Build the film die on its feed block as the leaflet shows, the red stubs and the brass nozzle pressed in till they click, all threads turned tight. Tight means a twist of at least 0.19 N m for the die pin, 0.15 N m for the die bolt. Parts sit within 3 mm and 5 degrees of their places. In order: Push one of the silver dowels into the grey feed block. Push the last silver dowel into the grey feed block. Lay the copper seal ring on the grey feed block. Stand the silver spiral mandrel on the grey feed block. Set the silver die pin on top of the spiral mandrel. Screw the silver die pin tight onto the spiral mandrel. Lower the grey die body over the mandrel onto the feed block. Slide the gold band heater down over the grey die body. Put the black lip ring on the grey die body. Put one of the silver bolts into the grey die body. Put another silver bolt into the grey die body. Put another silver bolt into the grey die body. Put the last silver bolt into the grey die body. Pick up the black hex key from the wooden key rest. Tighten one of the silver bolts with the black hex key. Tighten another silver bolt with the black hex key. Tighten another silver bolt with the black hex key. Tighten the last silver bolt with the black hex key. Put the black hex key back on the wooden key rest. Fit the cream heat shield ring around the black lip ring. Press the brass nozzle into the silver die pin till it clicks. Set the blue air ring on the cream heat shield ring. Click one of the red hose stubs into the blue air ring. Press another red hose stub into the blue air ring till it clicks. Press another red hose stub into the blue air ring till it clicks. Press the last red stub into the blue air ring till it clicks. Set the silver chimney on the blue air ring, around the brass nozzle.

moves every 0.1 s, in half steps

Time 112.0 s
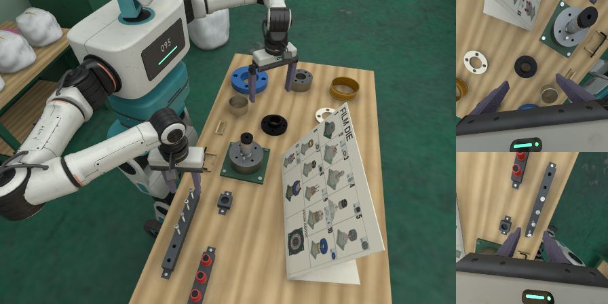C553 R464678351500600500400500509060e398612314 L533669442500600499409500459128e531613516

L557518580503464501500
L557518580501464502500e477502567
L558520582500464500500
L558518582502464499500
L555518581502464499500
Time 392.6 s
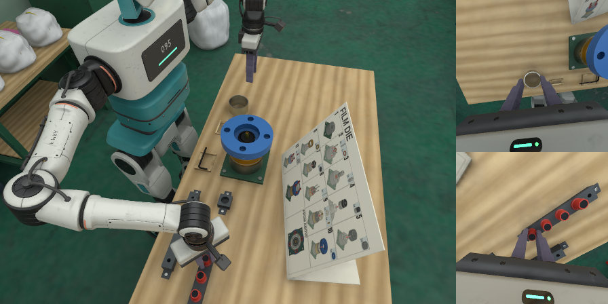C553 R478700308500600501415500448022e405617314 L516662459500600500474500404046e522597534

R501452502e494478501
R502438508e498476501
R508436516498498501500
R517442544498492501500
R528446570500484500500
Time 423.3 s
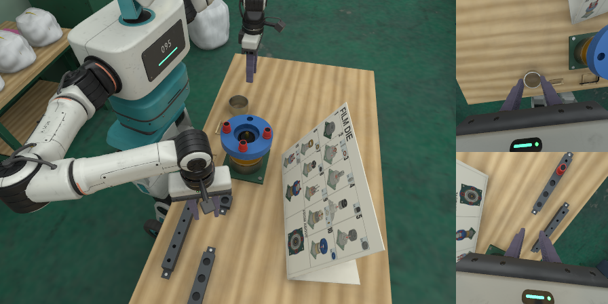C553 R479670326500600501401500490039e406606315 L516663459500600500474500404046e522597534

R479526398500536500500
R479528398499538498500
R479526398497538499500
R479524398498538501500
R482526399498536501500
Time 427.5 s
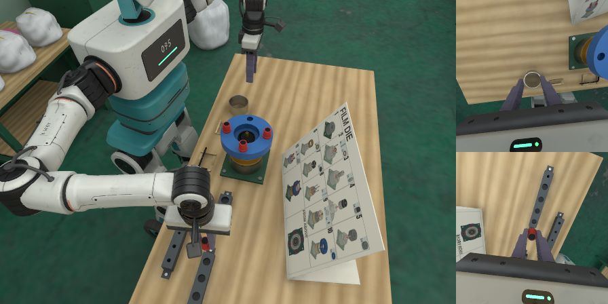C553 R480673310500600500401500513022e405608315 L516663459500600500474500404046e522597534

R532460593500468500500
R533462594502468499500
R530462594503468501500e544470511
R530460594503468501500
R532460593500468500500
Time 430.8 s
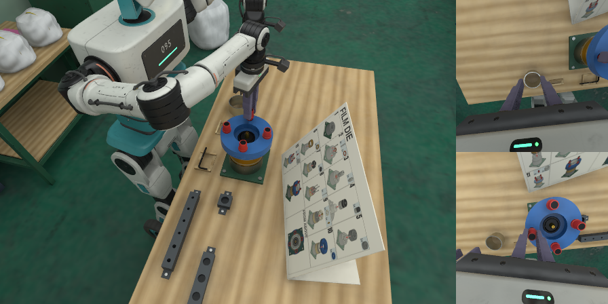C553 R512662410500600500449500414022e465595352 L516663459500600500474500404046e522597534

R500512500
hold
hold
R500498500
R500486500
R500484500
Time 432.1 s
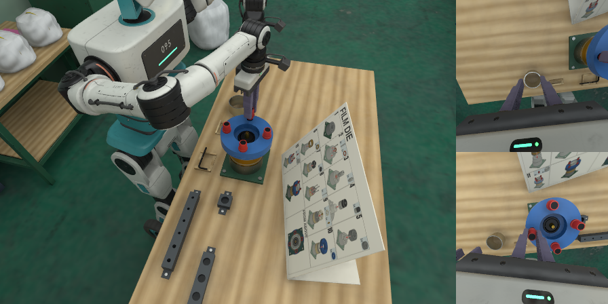C553 R513662410499600500449500414022e465595352 L516663459500600500474500404046e522597534

R500520500499500498500
R500516500
hold
hold
hold
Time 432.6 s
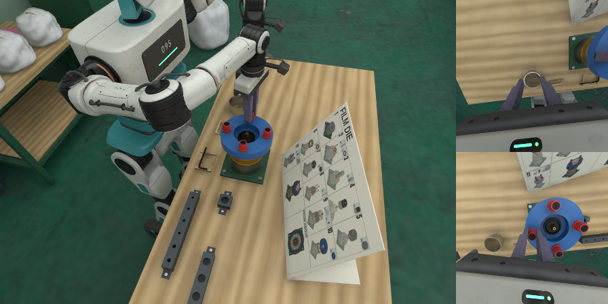C553 R513665410500600500449500414022e466596352 L516663459500600500474500404046e522597534

R500500500
hold
R500506500
R501514497e500500500
R501522497
R501532497
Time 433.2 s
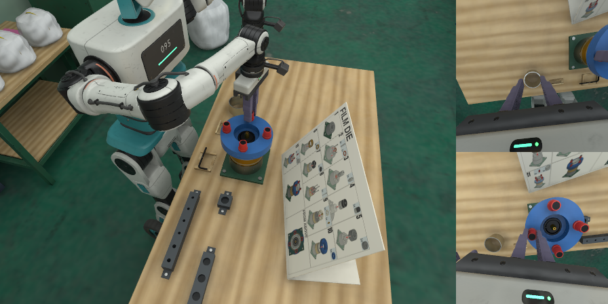C553 R513665410501600500449500414022e465596352 L516662459500600500474500404046e522597534

R501536497
R500536496
hold
hold
R501520497
R500506500
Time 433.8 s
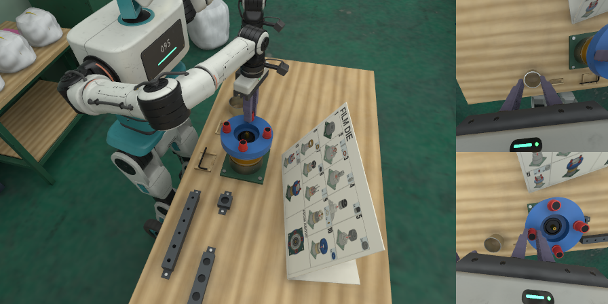C553 R513665410500600500449500414022e465596352 L516663459500600500474500404046e522597534

R500498500
R500492500
hold
hold
hold
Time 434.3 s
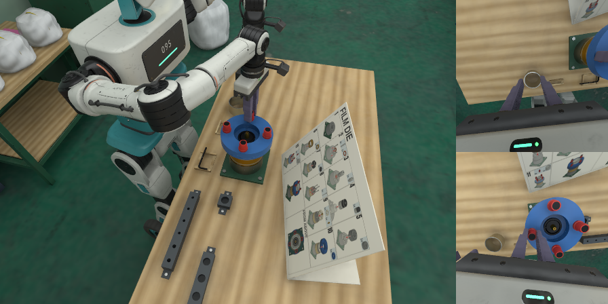C553 R513665410500600501449501414022e465596351 L517662459500600500474500404046e522597534

R500494500
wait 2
R503496498498504501500
R508498498498508501500
R506500499496506500500
R503500498497502499500
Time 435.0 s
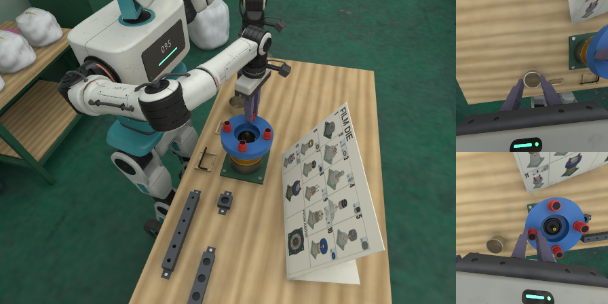C553 R514665410500600501445500416021e466596352 L516663459500600500474500404046e522597534

R502498499
hold
hold
R500498500498500501518
hold
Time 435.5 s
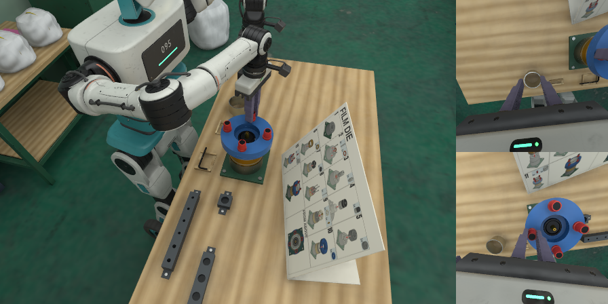C553 R514665410500600500445500416021e466596352 L516663459500600500474500404046e522597534

hold
hold
hold
hold
R500490500 L494512501500496500540
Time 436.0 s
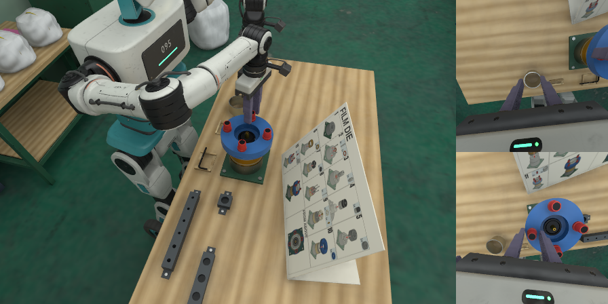C553 R514665410500600500445500416039e466596352 L516663459500600500474500404046e522597534

R500468500 L481532504500488500540
R495450496 L470554509500480500540
R491444489 L462570511500472500540
R475456470 L461578512500472500540
R455482445 L466580509500478500540e510526497
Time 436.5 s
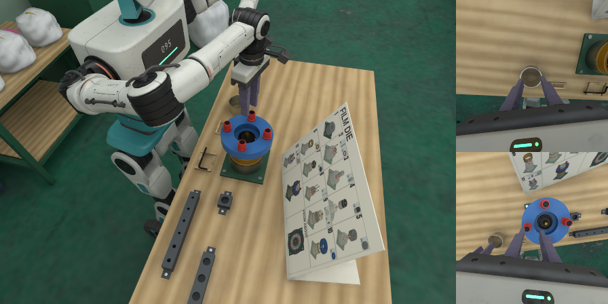C553 R510653405500600500445500416039e462591350 L508680462500600500495500400058e523603534

R439504429 L477572504498484501540e508524493
R432514422 L489560502500492500537e509520495
R432516422e425508429 L497540502
R432516422 L500518500
R432516422
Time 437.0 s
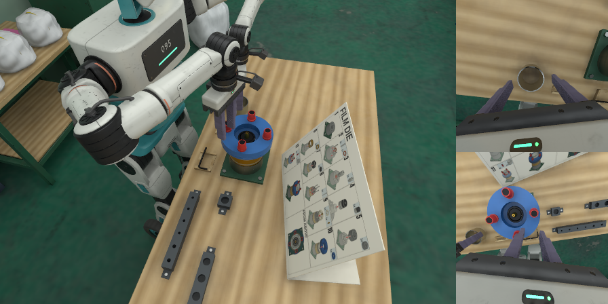C553 R494656386500600500445500416039e443593331 L505691462500600500500500400106e525607533

R431516420
R433516419
R434516421
R432516422e401526466
R432516422e396528474
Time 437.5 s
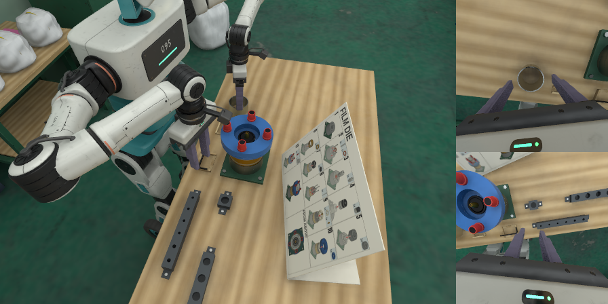C553 R474661362500600500445500416039e417601317 L506691462500600500500500400106e525607533

R438514428e404530483
R448512440e422530491
R466506459e449520496 L500500500
R484502481e478506499
hold
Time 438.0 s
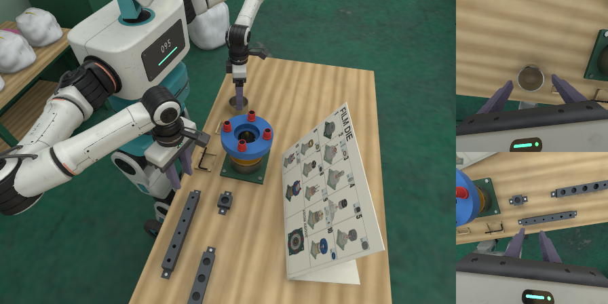C553 R464663351500600500445500416039e399607315 L505691462500600500500500400106e525607532

hold
hold
L499514503
L500530507
L500538507
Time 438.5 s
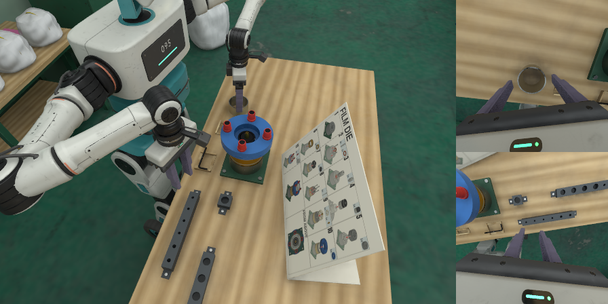C553 R464663351500600500445500416039e399607315 L505696463500600500500500400106e526609533

L499538503
L500524500
L499508498
hold
L500500500498500501470
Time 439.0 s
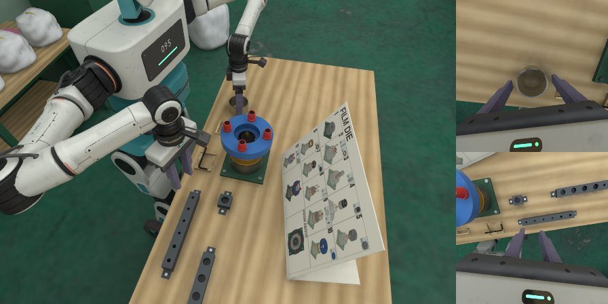C553 R464663351500600500445500416039e399607315 L505700463500600500500500400106e526612532

hold
L500500500500500500500
hold
hold
hold
hold
L500500500500500500496
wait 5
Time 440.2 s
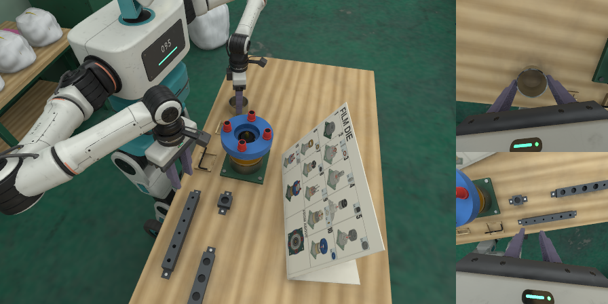C553 R464663351500600500445500416039e399607315 L505700463500600500500500400079e526612533

L500478500
L501454497500502500500
L501438486500506500500
L501430471500512500500
L503424454500518500500
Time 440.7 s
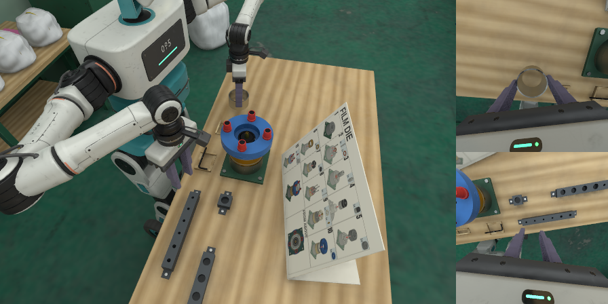C553 R464663351500600500445500416039e399607315 L505690461500600499497499400079e526606531

L505422441500522500500e510450443
L505420434500526500500e509448437
L505420434500526500500e505456439
L503420435500526500500e502460441
L505420434497526499500e497462441
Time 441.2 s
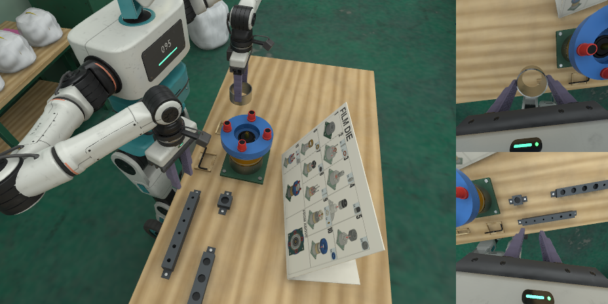C553 R464663351499600500445499416039e399607315 L507666443499600500472500404079e528594515

R500500500 L505424430497526499500
L506432424500526500500
L505442415500528500500
L506452408499528498500
L506464405497526499500
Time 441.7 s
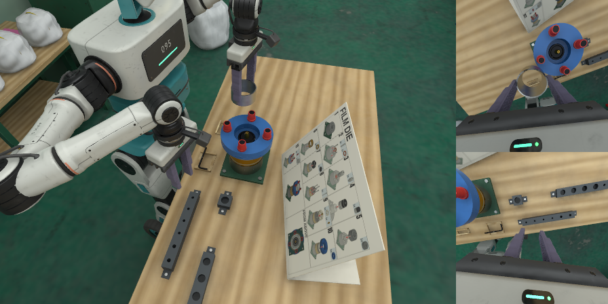C553 R464663351499600500445499416039e399607315 L508649421499600500448500414079e526587494

R500500500502500499500 L506474401497526499500e481492409
L508484400499526498500e474496406
L507494403499526498500e473504411
L506522429497518499500e485516439
L506548459497510499500
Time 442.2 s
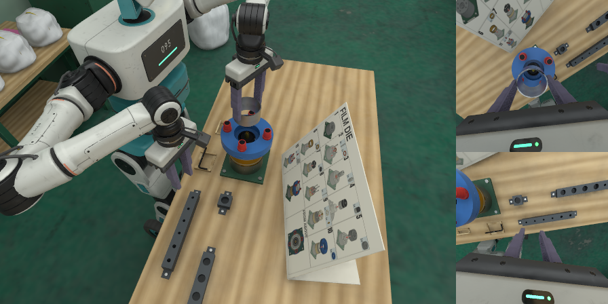C553 R464663351500600500445500416039e399607315 L509646396499600500430499428079e520588470

L504556484
L501546495
L500530500
L501516502
hold
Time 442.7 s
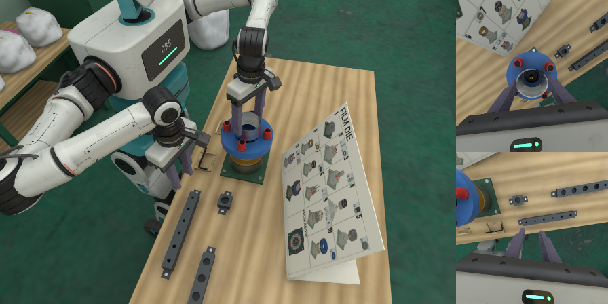C553 R464663351500600500445500416039e399607315 L510657394499600499429499430079e522593469

hold
hold
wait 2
L498506501
L498512504502500499500
L499512503
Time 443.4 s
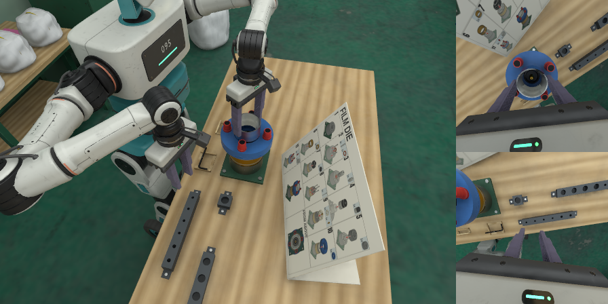C553 R464663351500600500445500416039e399607315 L510659395500600500429500429079e522594469

L502508499
L501506502
L499502505
L498502504
L496502500
